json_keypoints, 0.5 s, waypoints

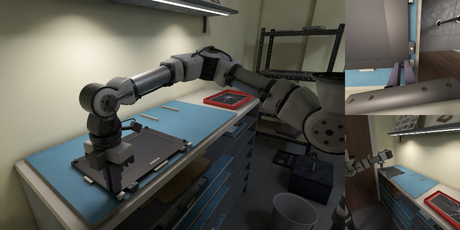R 677 267 42, 0 0 -100, -100 -6 0, 11. Base. Camera 345 513 376, 49 -79 -36, -85 -52 -2
{"arm": {"points": [676.2, 266.8, 161.6, 692.2, 267.8, 41.7, 660.9, 266.0, 41.6]}, "base": [0.0, 0.0, 0.000]}

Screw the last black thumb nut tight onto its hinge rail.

{"arm": {"points": [676.2, 266.7, 161.6, 709.7, 268.7, 41.7, 643.4, 264.9, 41.6]}, "base": [0.0, -0.1, 0.000]}
